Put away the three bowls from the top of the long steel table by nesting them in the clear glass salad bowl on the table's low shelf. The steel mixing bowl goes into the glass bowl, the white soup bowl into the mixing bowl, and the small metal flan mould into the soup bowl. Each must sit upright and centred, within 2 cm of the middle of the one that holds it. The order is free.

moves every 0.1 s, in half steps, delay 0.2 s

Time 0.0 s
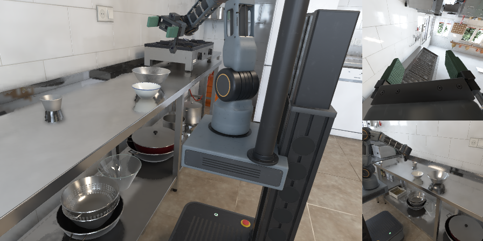C522 R481502495438506422576530442094e546466464

hold
R486506498501502498500
R466514494503506493500
R438524488508510488500
R413532483509516484500
R399538481511518481500
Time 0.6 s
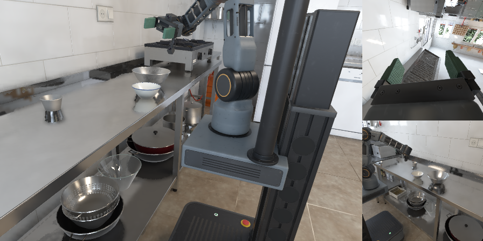C522 R476504494436510424575528440094e545466464

R395540480510520478500
R395540480510522478500
R394540482509522480500
R394540482509522480500
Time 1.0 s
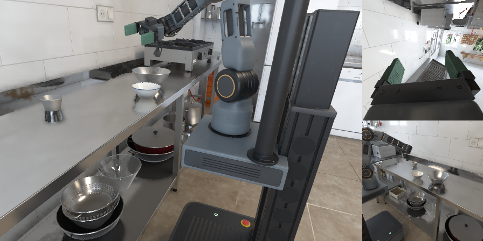C522 R458510491430522432572523434094e541466464

R394540482508522477500
R397540481508522477500
R396540482507522479500
R396540482505522478500
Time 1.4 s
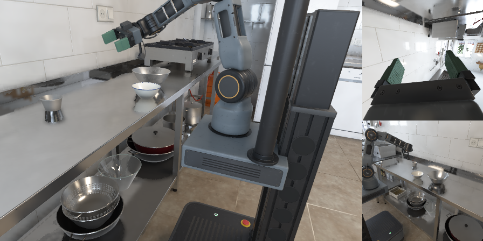C522 R434519486426539445563515424094e534468465

R394540482505524478500
R397540481505524478500
R397540481505524478500
R397540481503524479500
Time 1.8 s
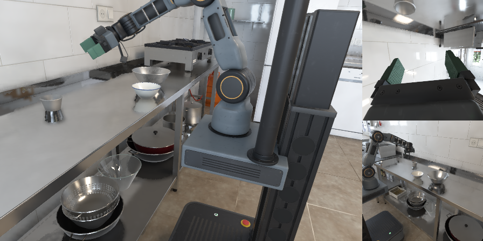C522 R412528483425552459553509416094e522473467

R397540481503524479500
R399542481503524479500
R401548482503524479500
R417564485501520483500
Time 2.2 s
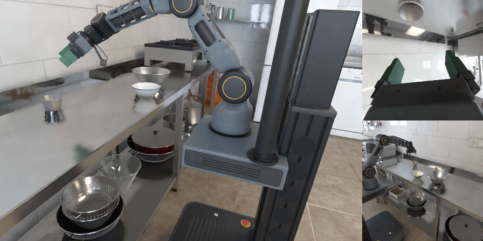C522 R391536479429565472540503408094e506482466

R439580488501516487500
R465578495
R484562497501504498500
R497538501
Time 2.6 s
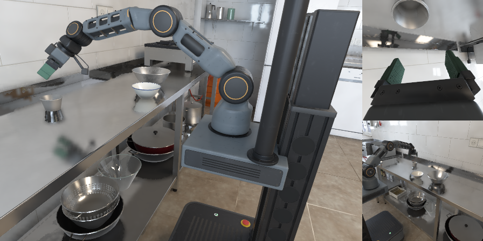C522 R377548476434572480529500404094e490497465

R502518501
R502508501
hold
hold
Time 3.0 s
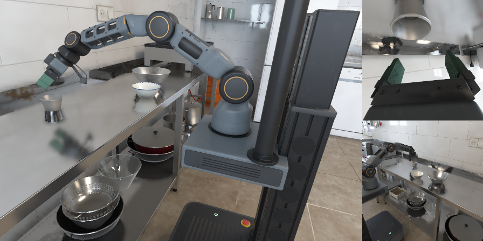C522 R375557476434573482527500404094e487501465

R499502502
R499514506
R500528511
R501540513
R499542513
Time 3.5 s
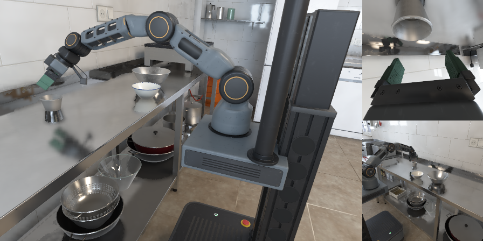C522 R375558476434573482527500404094e487502466

R497542507
R497538503
R498530499
R498524499
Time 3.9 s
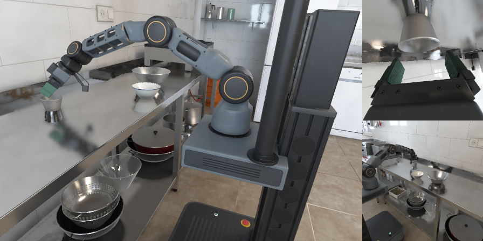C522 R375567479434573482527500404094e485505467

R499514497
R498508499
R500502500
hold
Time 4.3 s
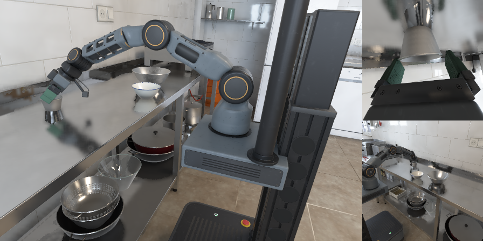C522 R374572479434573482527500404094e484508467

hold
R497504501500500500468
R497508501
R497506501
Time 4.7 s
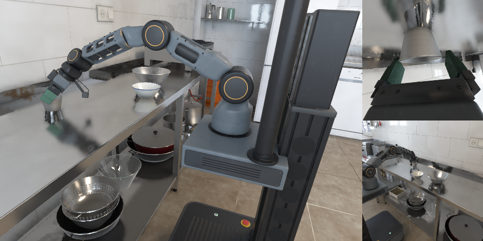C522 R374572479434573482527500404094e484508467

hold
hold
hold
hold
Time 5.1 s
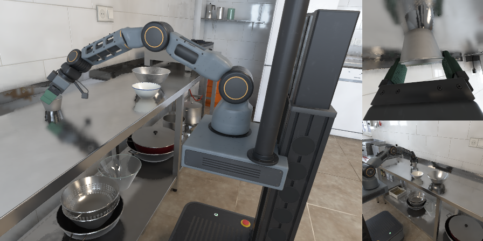C522 R374573479434573482527500404081e483509467

R500496500
R504480502
R512460508500502500500
R535450524500508500500
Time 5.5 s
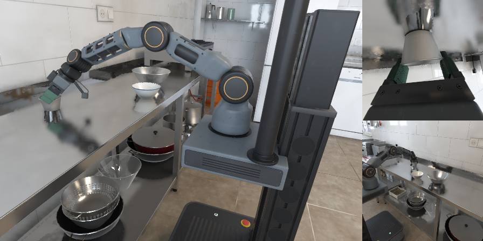C522 R374573479434573482527500404073e483509467

R562450543500512500500
R579454555500516500500
R583458559501518498500
R583462559501518498500
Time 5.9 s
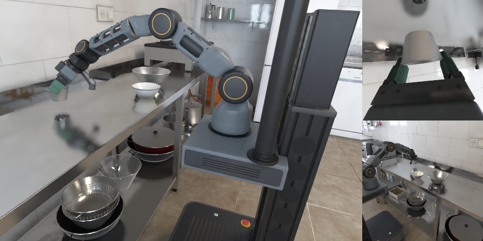C522 R380564483433573485522500403073e490499468

R583464559500518500500
R585470560498518499500
R587476560499518497500
R591484562501518498500
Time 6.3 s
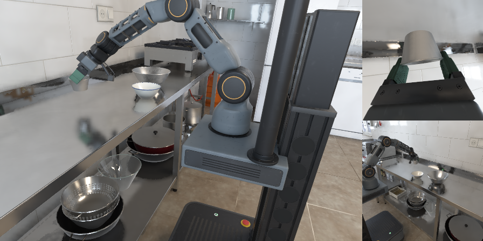C522 R400555497431573495508500400073e503485469

R591490562500518500500
R590496564500518500500
R590500564501520498500
R592504563501520498500
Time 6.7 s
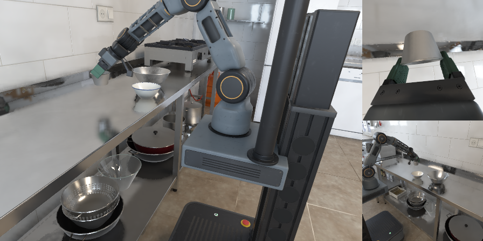C522 R419552509431573503495500400073e516476470

R591504562501518498500
R590504564500518500500
R591502562500520500500
R591502562500520500500
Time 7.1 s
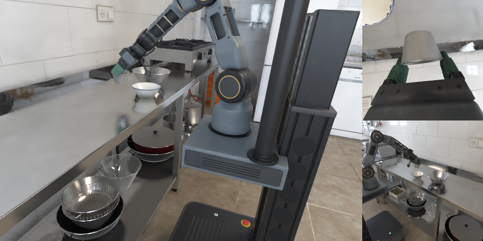C522 R437552521433573512482500402073e526472470

R584502557501518498500
R565502546501514498500
R542500529501508498500
R521502516500504500500
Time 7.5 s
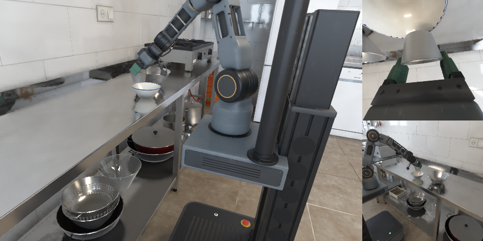C522 R455553533435573521469500405073e533469470

R510502507
hold
hold
hold
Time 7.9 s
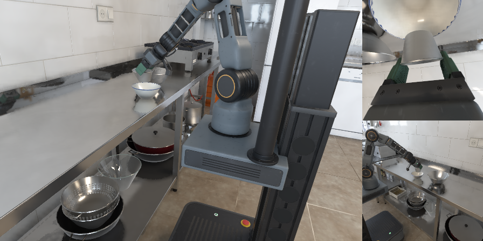C522 R460553536436573523467500406073e535469471

R503514499
R505532498
R509552495
R511560496
R508556497
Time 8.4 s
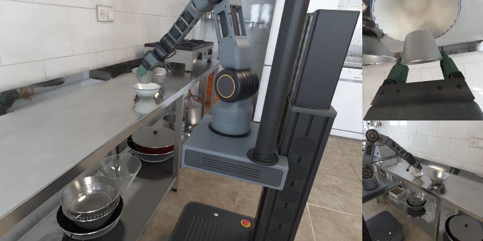C522 R460555536435573523467500406073e535469472

R505548498
R502538496499500497500
R501528498499500497512
R500516500500500500500
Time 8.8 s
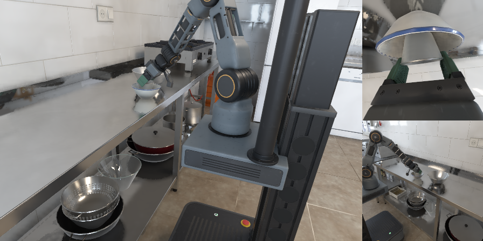C522 R462567535435573523467500406073e531472476

R500508500
hold
hold
hold
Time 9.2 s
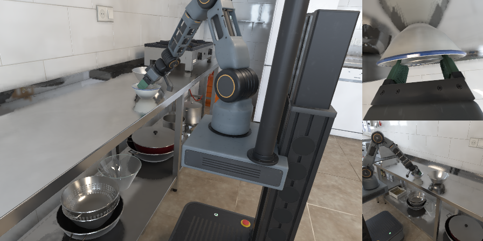C522 R462571535436573523466500406075e529473478

hold
hold
R507476499503496499500
R512454497508490497500
R520444494516484494500
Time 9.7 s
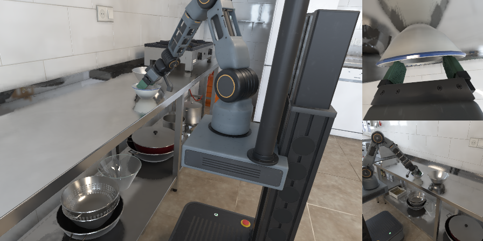C522 R462571535436573523467500406085e529473478

R521454492522476490500
R521474492523472488500
R520492494523470488460
R518504493523470488460
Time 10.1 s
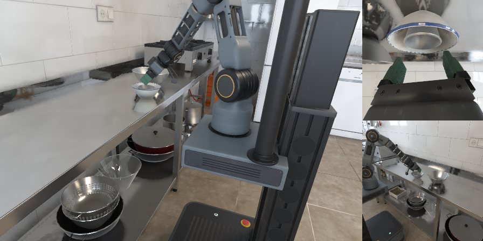C522 R466561534437574523480514403085e535469472

R518506493524472486460
R518506493524472486500
R518504493523470488460
R520504494523470488460
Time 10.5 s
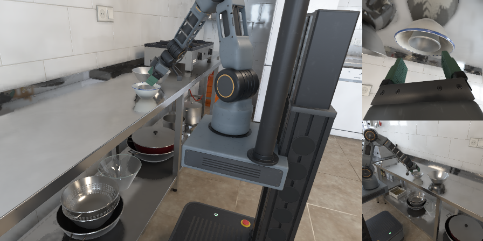C522 R470561532439576523502531405074e538468470

R520504494524470486461
R518506493524470486500
R519506491523470488500
R519504491521470487500
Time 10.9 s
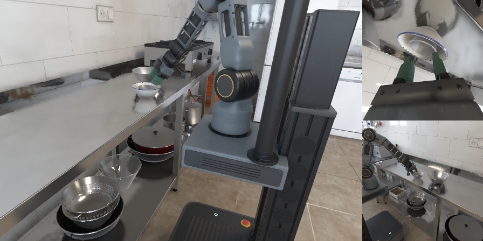C522 R474562531441577523526545414038e539468468

R518504493521470487500
R518506493521468487500
R520506494521468487500
R518504493521468487500
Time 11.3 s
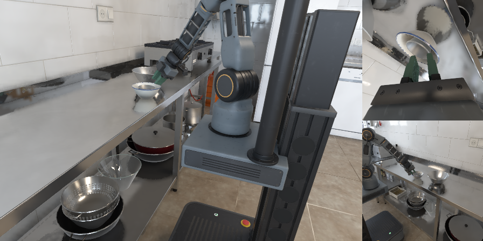C522 R477563529443579522545553428022e541467466

R518504493521470487500
R518504493520470489500
R518504493518470488500
R516504494515476491500
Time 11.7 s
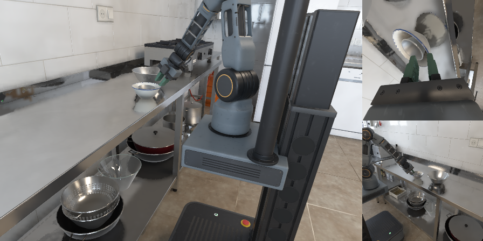C522 R482564527445581522566558452022e542466465

R511504496510484493500
R505502498506492496500
hold
hold
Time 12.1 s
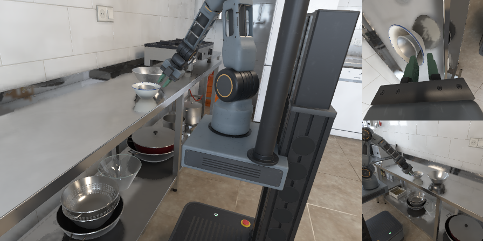C522 R485565526447582521576557468022e544466464

R494512504
R488524508
R483532510500498500500
R483532510
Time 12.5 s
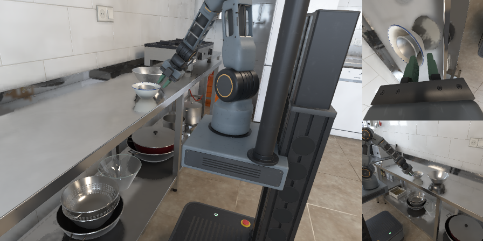C522 R484567527447582522576557469022e543466464

R484528506
R487522505
R492512503
R497506503
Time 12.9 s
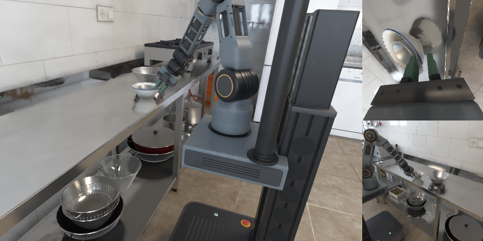C522 R480573528447582521576557470022e538468471

hold
hold
hold
R496500500500500500478
R493502501
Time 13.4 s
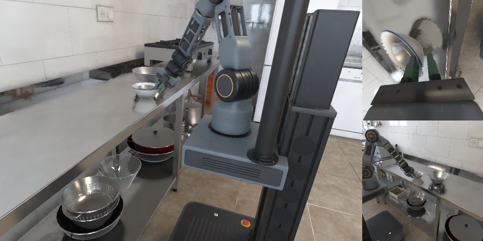C522 R480574529447582521576558470022e537469473

R493502501
hold
hold
hold
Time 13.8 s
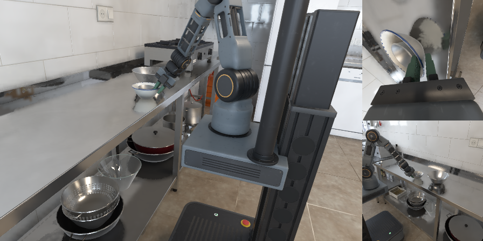C522 R479574529447582521576558470016e536470473

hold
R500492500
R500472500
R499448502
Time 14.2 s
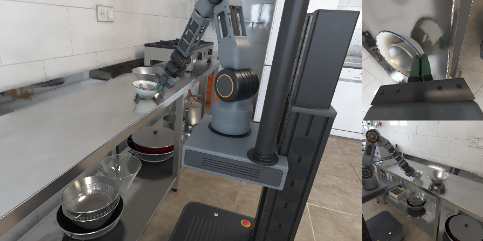C522 R479574529447582521576557470002e536470473

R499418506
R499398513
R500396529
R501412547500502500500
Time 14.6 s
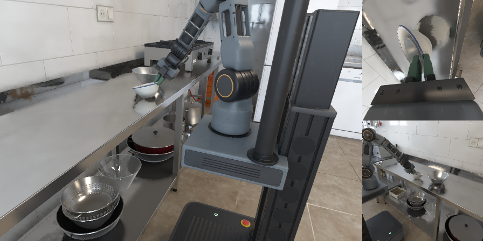C522 R479562530447582521576557470009e540467467

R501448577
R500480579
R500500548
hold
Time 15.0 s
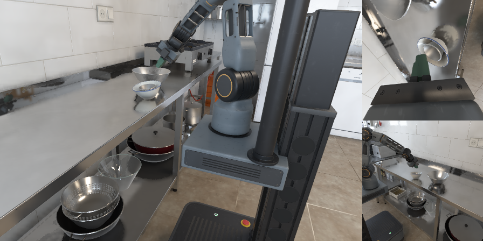C522 R479547541447582522576557469000e543466464

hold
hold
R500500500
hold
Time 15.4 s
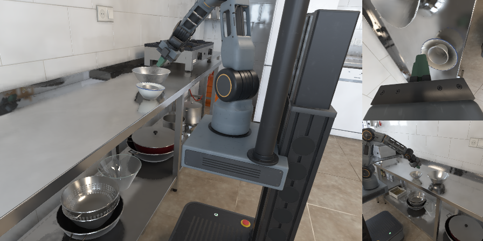C522 R479547545447582522576557469000e542467469

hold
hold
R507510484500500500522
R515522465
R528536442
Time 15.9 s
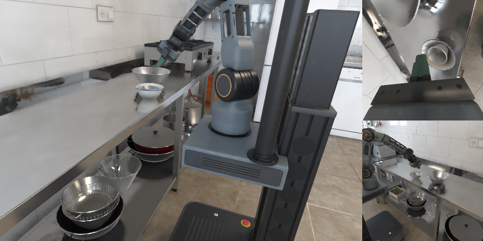C522 R479547545447582522576557469000e542467468

R533546430
R536554424500502500500
R533554430
R523548453
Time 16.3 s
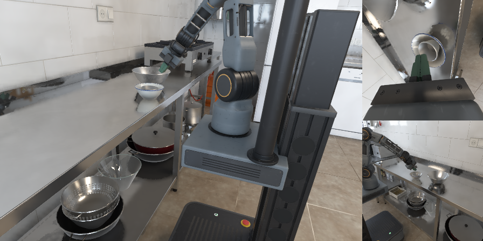C522 R484553534447582522576558469004e545466463

R509540480
R502526496498500499500
R501514498
hold
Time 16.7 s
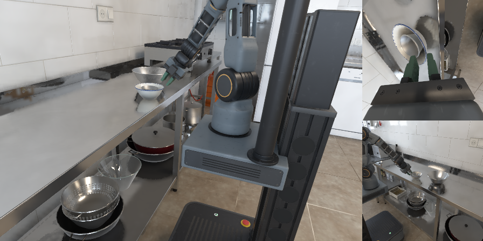C522 R488563524447582523575558469022e546465460

hold
hold
R492512503
R487524505
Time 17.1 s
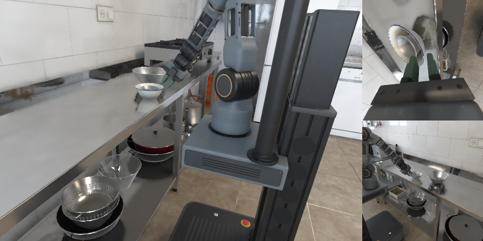C522 R489565524447582522575557468022e546465461

R482532505
R482530505
R482528505
R485522504
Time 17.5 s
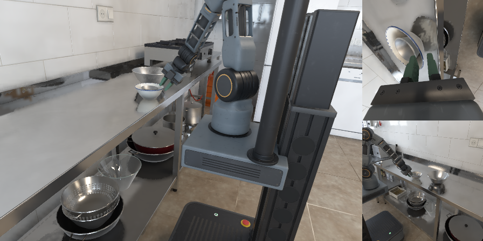C522 R486569525447582522575557468022e543466465

R492512503
R497506503
hold
hold
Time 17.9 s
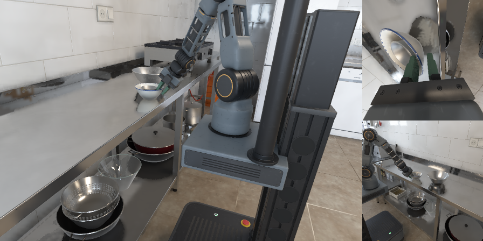C522 R483574526447582522575557468022e539468470

hold
R497500501500500500478
R497500503
R497500503
hold
